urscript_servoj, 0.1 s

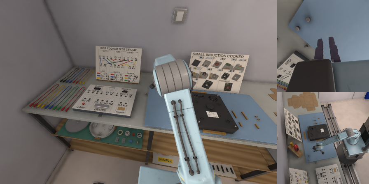R joints -35 38 -31 85 -5 55 21, 654 122 111, 26 -15 -95, -50 -87 0, 15. Torso joints 404. Base. Camera 23 198 599, 74 12 -67, 16 -99 0
servoj([-0.6063, 0.6719, -0.5424, 1.4861, -0.0907, 0.9649, 0.3732])
rq_move(202)
set_torso([0.404])
set_base([0.000, 0.000, 0.0000])

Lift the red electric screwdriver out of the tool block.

servoj([-0.5928, 0.6673, -0.5318, 1.4769, -0.0948, 0.9710, 0.3464])
set_base([0.000, 0.000, -0.0002])
